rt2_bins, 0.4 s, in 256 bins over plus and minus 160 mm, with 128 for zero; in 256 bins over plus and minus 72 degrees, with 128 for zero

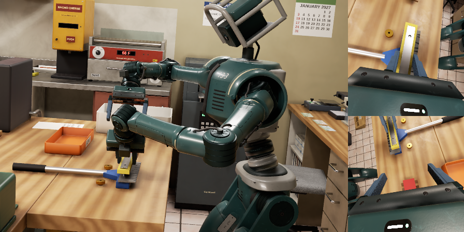R 415 -103 141, 13 65 -75, 98 -20 0, 110. L 424 146 61, -11 -64 -76, -99 17 1, 35. Base. Camera 565 1830 518, -16 -97 -18, -99 15 7

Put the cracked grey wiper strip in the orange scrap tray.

0 128 128 128 128 128 128 0 130 143 156 128 128 128 197 128 128 128
